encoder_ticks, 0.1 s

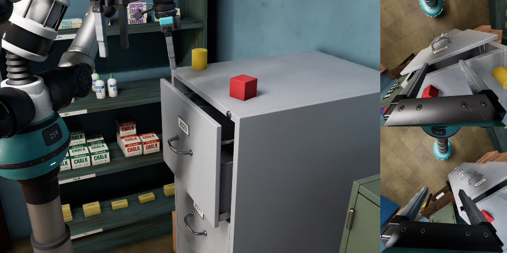R joints 161 0 -118 62 -18 109 -125, 274 41 1629, 0 0 -100, 0 100 0, 80. L joints 9 131 16 103 -47 97 -133, 291 328 1523, 12 3 -99, -44 90 -3, 80. Torso joints 532. Camera 771 -721 1837, -34 84 -42, 93 37 -1
3881,2053,709,2750,1846,3285,628,80,2150,3536,2235,3215,1509,3147,529,80,532

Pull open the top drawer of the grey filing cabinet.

3880,2052,709,2749,1846,3285,627,80,2095,3569,2226,3198,1492,3094,607,80,532
